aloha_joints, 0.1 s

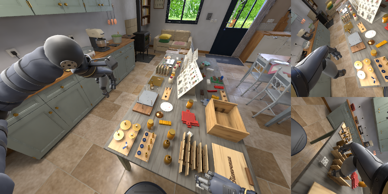R joints 60 106 -135 134 60 11 -59, 195 -296 93, 39 -1 -92, 28 95 11, 74, tips 15 2 124, 24 91 126, 6 91 125, -10 40 66, -22 39 60. L joints 87 48 -59 125 71 -99 60, 474 159 434, -1 0 -100, -99 14 1, 43, tips 15 -17 124, 23 -76 125, 7 -76 125, -10 -40 66, -22 -39 59. Torso joints 795. Base. Head 0 43. Camera 135 -1 712, 73 0 -68, 0 -100 0
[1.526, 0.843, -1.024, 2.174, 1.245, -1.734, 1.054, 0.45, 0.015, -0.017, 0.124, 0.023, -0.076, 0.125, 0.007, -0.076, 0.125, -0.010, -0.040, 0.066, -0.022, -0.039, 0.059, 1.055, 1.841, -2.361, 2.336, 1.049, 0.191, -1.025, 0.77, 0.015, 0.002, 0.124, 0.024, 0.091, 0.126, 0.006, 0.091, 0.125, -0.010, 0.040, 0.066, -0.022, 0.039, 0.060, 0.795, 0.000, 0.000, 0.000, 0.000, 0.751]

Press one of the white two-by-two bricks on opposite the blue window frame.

[1.506, 0.788, -1.063, 2.168, 1.187, -1.724, 1.094, 0.45, 0.015, -0.017, 0.124, 0.024, -0.076, 0.125, 0.007, -0.076, 0.125, -0.010, -0.040, 0.066, -0.021, -0.039, 0.059, 1.232, 1.887, -2.483, 2.359, 1.370, 0.072, -1.308, 0.55, 0.015, 0.014, 0.124, 0.024, 0.080, 0.125, 0.006, 0.079, 0.125, -0.010, 0.040, 0.067, -0.022, 0.039, 0.060, 0.791, 0.000, 0.000, 0.000, 0.002, 0.751]
